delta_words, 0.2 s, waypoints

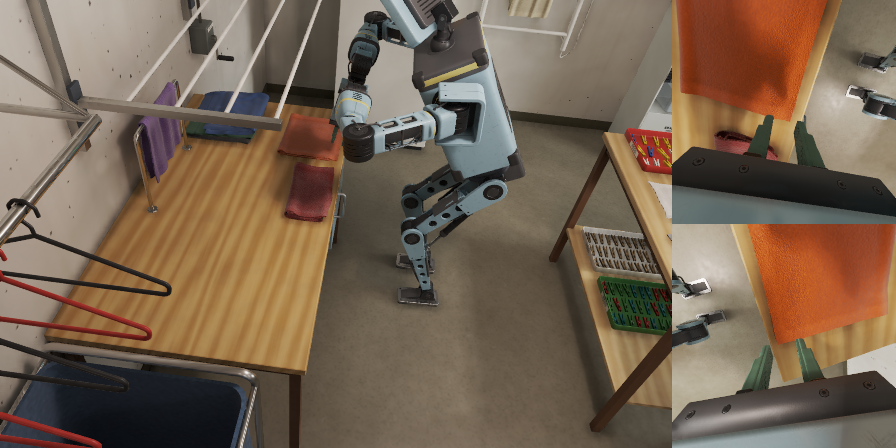R 112 1136 1879, -20 98 3, -97 -20 13, 33. L 78 1135 1656, -21 98 2, 97 21 -12, 30. Base. Camera 1994, 4 69 73, 100 -6 0

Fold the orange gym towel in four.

R left 3 down 27 tipnear 1 tipright 8 close 3 L left 3 down 28 near 1 tipnear 1 ccw 1 tipright 8 B500500500
